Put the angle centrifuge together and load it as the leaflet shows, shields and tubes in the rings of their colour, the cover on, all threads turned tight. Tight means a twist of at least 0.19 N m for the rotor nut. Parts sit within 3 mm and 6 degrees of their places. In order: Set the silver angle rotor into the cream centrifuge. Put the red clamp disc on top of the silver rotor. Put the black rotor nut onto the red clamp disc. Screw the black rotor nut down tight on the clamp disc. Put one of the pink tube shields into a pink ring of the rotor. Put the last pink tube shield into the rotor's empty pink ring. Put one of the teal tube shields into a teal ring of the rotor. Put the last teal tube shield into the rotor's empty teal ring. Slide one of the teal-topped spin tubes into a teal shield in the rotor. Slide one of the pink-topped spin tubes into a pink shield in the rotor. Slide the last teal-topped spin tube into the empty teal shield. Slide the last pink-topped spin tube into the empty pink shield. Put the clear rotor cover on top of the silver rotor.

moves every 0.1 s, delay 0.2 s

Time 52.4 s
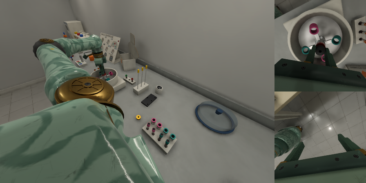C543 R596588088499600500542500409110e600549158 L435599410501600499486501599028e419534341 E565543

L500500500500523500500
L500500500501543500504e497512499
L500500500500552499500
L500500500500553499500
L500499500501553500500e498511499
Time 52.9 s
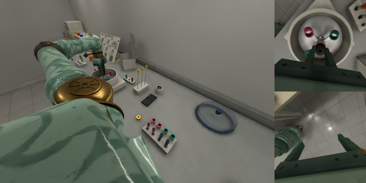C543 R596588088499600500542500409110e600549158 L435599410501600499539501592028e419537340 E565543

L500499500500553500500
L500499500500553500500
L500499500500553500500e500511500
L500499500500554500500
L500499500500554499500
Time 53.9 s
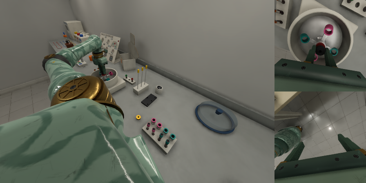C543 R596588088499600500542500409110e600549158 L435599410500600499568499426028e419548340 E565543

L499499500500554500500
L499499500500553500500e503511501
L499499500500553500500
L499499500500553500500e504512501
L499499500500553500500
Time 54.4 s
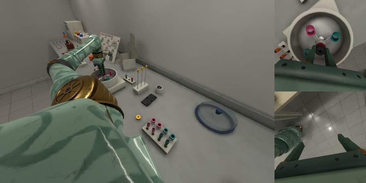C543 R596588088499600500542500409110e600549158 L435599410501600500464500407028e419554340 E565543

L500499500500554500500
L499499500500554500500e504509501
L499499500500554500500
L499499500500553500500e505509502
L499499500500553500500
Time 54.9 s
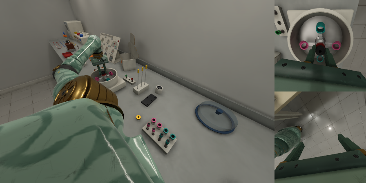C543 R596588088499600500542500409110e600549158 L435599410501600500404501471028e421559340 E565543

L499499500501550500500e505510502
L499499500500531500500
L499499500500511500500
hold
hold
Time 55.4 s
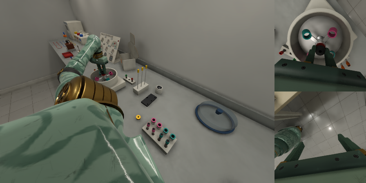C543 R596588088499600500542500409110e600549158 L435599410502600500407502538028e423562341 E565543

L499499500500500500514
hold
L499499500
hold
L500499500500496500500
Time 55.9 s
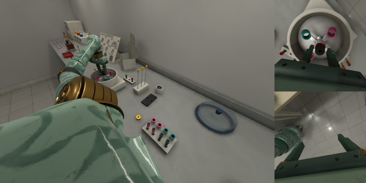C543 R596588088499600500542500409110e600549158 L435599410502600500408502538042e423562341 E565543

L500500500500477500500
L500500500500457500500e496494498
L500500500500448500500
L500499500500447500500e496491499
L500499499500447500500
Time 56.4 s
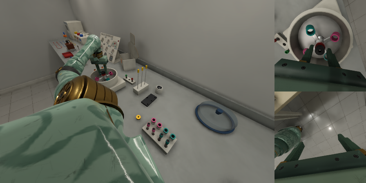C543 R596588088499600500542500409110e600549158 L435599410501600500403501476042e422559341 E565543

L500500499500447500500e496490500
L500500500499447499500
L500499501500446499500e498492501
L500499500500446500500
L500500499499447500500
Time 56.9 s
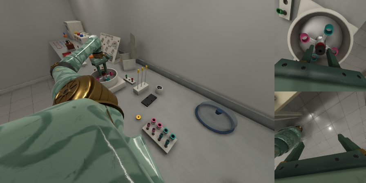C543 R596588088499600500542500409110e600549158 L435599410501600500459500409042e420554340 E565543

L500500499499447500500e498491499
L500500500500447500500
L499500500500447500500
L500499500500447499500e498492499
L500499500500447499500
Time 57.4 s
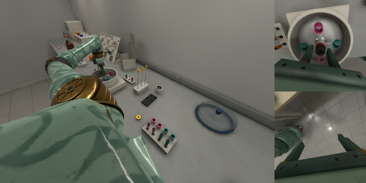C543 R596588088499600500542500409110e600549158 L435599410501600499555499417042e419548340 E565543

L500500500499447500500
L500500499499447500500e499491499
L500500499500447499500
L499500500500446500500
L499499500499447500500e501489501
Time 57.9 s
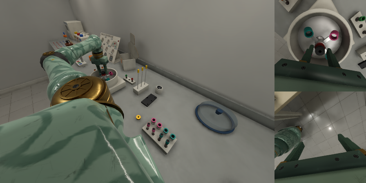C543 R596588088499600500542500409110e600549158 L435599410502600500599498512042e418544340 E565543

L500499500499447499500
L501500500500447500500e500492500
L500500500500447500500
L500500500500447500500
L499500500500447500500e501490500
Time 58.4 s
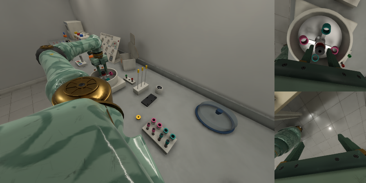C543 R596588088499600500542500409110e600549158 L435599410502600500551499586042e418538340 E565543

L500500499500450500500
L500499499500469500500
L500499500500489499500
hold
L499500500500500500482
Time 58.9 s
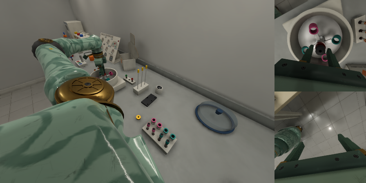C543 R596588088499600500542500409110e600549158 L435599410502600500486500599042e419533340 E565543

hold
hold
L500500500500500500493
L500500500500504500500
L500500500500523500504
L499500500500543500500e498510498
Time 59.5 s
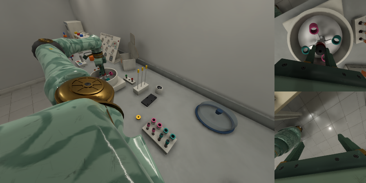C543 R596588088499600500542500409110e600549158 L435599410502600500488500599028e419534340 E565543

L499500500501552500500
L500500500501553500500e498513499
L500500501501553500500
L500499501501554500500
L500499501501554500500e499512498
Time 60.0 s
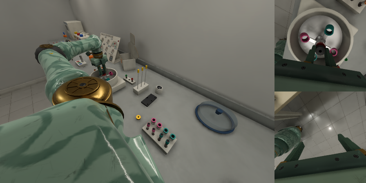C543 R596588088499600500542500409110e600549158 L435599410502600499571499570028e418539340 E565543

L500499501501553500500
L500499501501553500500
L500499501502554499500e499511499
L500499501501553499500
L500499501501553499500e501512500
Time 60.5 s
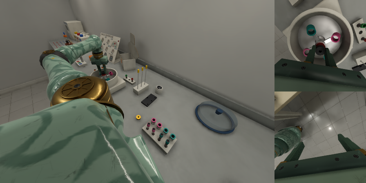C543 R596588088499600500542500409110e600549158 L435599410501600499597498477028e418545340 E565543

L500499501501554499500
L500499501501554500500e501511500
L500499501501553500500
L500499501501553499500e502511499
L500499501501553499500
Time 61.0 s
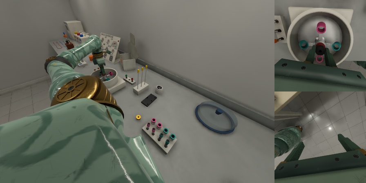C543 R596588088499600500542500409110e600549158 L435599410501600499533498406028e419550340 E565543

L500499500501554500500e502512499
L500499500501553500500
L500499500501554500500e503511500
L500499500501554500500
L500499500501553499500e503510500
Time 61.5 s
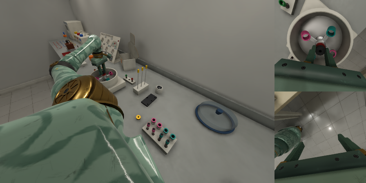C543 R596588088499600500542500409110e600549158 L435600410501600499438500422028e420556340 E565543

L500499500501553499500
L499499500501553499500e505512502
L499499500501554499500
L499499500501550500500e505511500
L499499500501531500500
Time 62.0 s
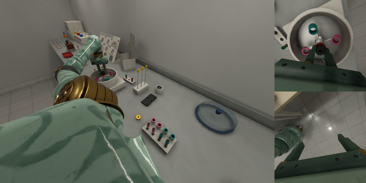C543 R596588088499600500542500409110e600549158 L435599410501600499401501511028e423561341 E565543

hold
hold
L499499500500500500500
hold
hold
L499499500500499500514
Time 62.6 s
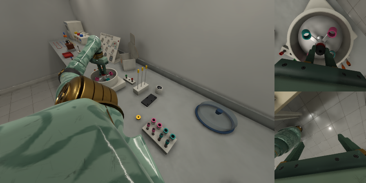C543 R596588088499600500542500409110e600549158 L435600410501600500408501538028e424563341 E565543

hold
hold
hold
L500499500500496500500
L500500499500478499500
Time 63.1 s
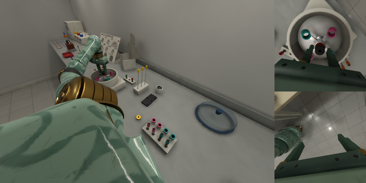C543 R596588088499600500542500409110e600549158 L435600410501600500407501538042e424563341 E565543

L499500499500458499500e495494498
L499500500500448500500
L500499500500446500500e495490499
L500499500500447500500
L500500500500447500500e497493499
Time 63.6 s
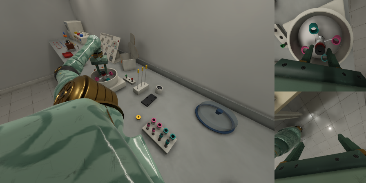C543 R596588088499600500542500409110e600549158 L435599410501600500406501466042e421559340 E565543

L500500500500447500500
L500499500500447500500
L500499500500446500500e497490499
L500500500500446500500
L500500500500447499500
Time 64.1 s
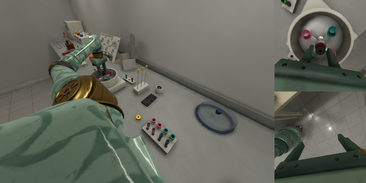C543 R596588088499600500542500409110e600549158 L435599410500600500478500402042e419553340 E565543

L499500500500447499500e498491500
L500500499500447500500
L500500499499446500500e499491499
L500499500500447500500
L500499500500447500500e499490499
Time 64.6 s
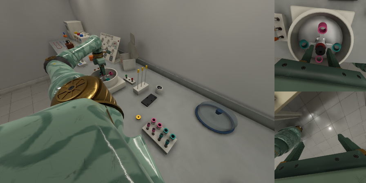C543 R596588088499600500542500409110e600549158 L435599410500600499571499430042e418548340 E565543

L500500499500447499500
L500500500500446499500e500492501
L500500500500446500500
L500500500500447500500
L500499499500447500500e500491500
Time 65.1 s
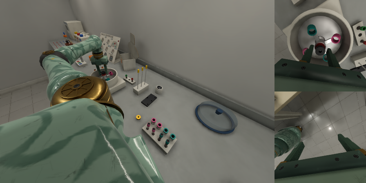C543 R596588088499600500542500409110e600549158 L435599410501600499597500522042e418543340 E565543

L500499500500447500500
L500500500500447499500
L500500500500447499500e501490501
L499499499500446500500
L500499500500450500500e501492500
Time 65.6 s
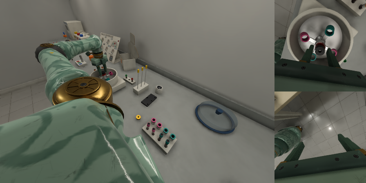C543 R596588088499600500542500409110e600549158 L435599410501600499534500594042e419537340 E565543

L500500500500469500500
hold
L500500500500499500500
L500499500500500500476
hold
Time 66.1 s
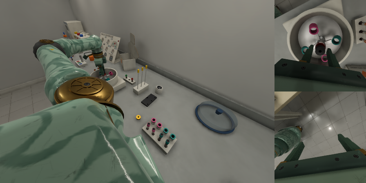C543 R596588088499600500542500409110e600549158 L435599410501600499486501599042e419534340 E565543

hold
hold
L499500500500504500500
L499500500500522500500
L499500500500541500500
L499500500500550500500e498511499
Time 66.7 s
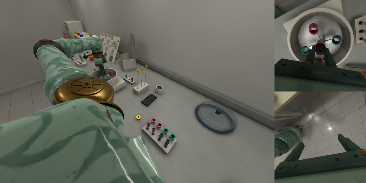C543 R596588088499600500542500409110e600549158 L435599410501600499493501600028e419535340 E565543

L500500500500552500500
L499500500500552500500
L499500500500552500500e499512499
L499500501500552500500
L499500501500552500500
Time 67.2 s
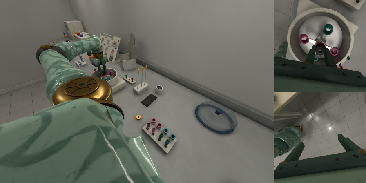C543 R596588088499600500542500409110e600549158 L435600410501600499576500565028e418541340 E565543

L499500501500552500500e501511501
L500500501500552500500
L500500501500552500500
L499500501500552500500e501511500
L499500501500552500500
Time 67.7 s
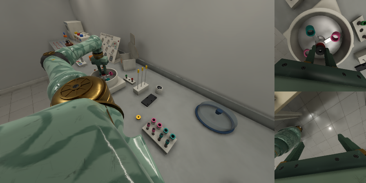C543 R596588088499600500542500409110e600549158 L435600410500600499596499473028e418546340 E565543

L500500501500552500500
L500500501500552500500e501510500
L500499501500550500500
L500499501500541500500e502509499
L500499501500531500500
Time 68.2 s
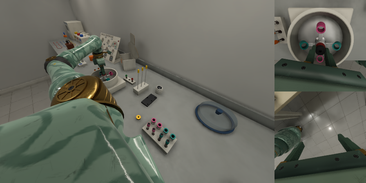C543 R596588088499600500542500409110e600549158 L435599410500600499531499405028e419551340 E565543

L500499500500526500500
L500499500500525500500
L500499500500525500500e502507500
L500499500500525500500
L500499500500525500500
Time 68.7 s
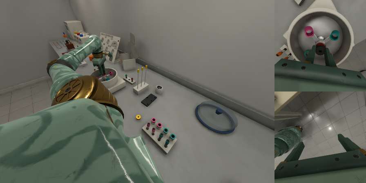C543 R596587088499600500542500409110e600549158 L435599410500600500474500403028e419554340 E565543

L500499500500525500500
L500499500500525500500
L500499500500524500500e503507501
L500500500500500500500
hold
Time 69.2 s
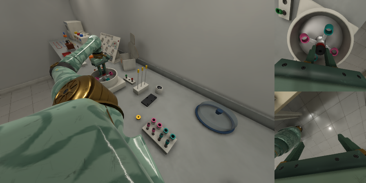C543 R596588088499600500542500409110e600549158 L435599410501600500434500425028e420556340 E565543

hold
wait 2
L500500500500500500500
L500500500500503500500
L500500500500507500500
L500500500500506500500
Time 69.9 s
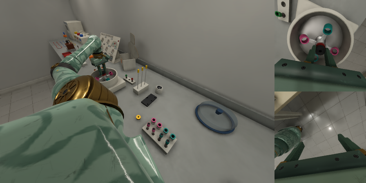C543 R596588088499600500542500409110e600549158 L435599410501600500436500423028e420556340 E565543

hold
hold
L500500500500501500514
hold
hold
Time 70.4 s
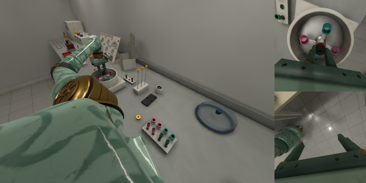C543 R596588088499600500542500409110e600549158 L435599410501600500432500427042e420556340 E565543

L499499500500501500500
L500492499
L501480498
L509478490499502500500
L522489477498505500500
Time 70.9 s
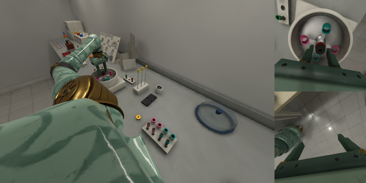C543 R596587088499600500542500409110e600549158 L435594409501600500431501428042e420554340 E565543

L532500466497506500500
L537505461497507499500e488502486
L540507459497508498497e491503489
L541507459496508498500e493500492
L539508459496508499500e496497496
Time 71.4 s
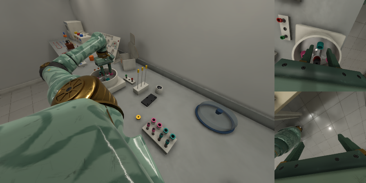C543 R596588088499600500542500409110e600549158 L452594393501600497423499436039e414553334 E565543

L540508459496508498500e498499499
L540507458496508498500e501499501
L540507458496508498500e504499506
L540508459496508498500e507498509
L540507459496508498500e510497513
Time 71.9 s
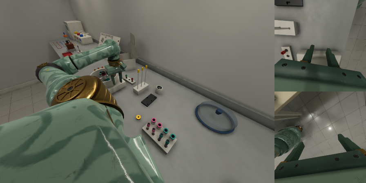C543 R596588088499600500542500409110e600549158 L473598371501600491414496449039e414553334 E565543

L540507459496508498500e513497516
Re500500500 L540507458496508497500e517498518
L541507458496508497500e522496521
L540506459496508497500e528494524
L540507459496509497500e533492526
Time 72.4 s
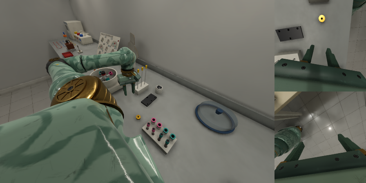C543 R596588088499600500542500409110e600549158 L496602346502599484407496464039e422551343 E565543

L540507459496509497500e539489527
L540506459496508497497e544487526
L540506458497508497500
L539506459497507497500
L538506460496507497500
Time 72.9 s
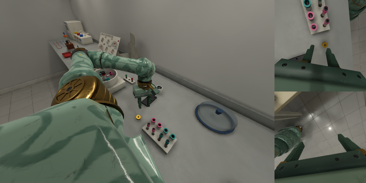C543 R596588088499600500542500409110e600549158 L516606327503598479403498478039e445544357 E565543

L534505466497506497500
L526504473498505498500
L516502482498503498500
hold
L501500499
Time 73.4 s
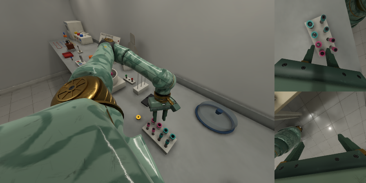C543 R596588088499600500542500409110e600549158 L531608310503597475401500488036e470538363 E565543

hold
hold
hold
hold
L500510500
L500520500500499500500
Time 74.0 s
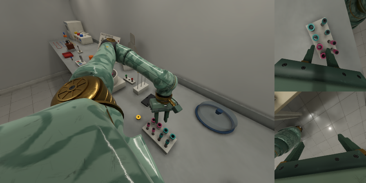C543 R596588088499600500542500409110e600549158 L531608310504597474401500487036e470538363 E565543

L500521501
L499518501
L499513500
L500507500500499500485
L500502500
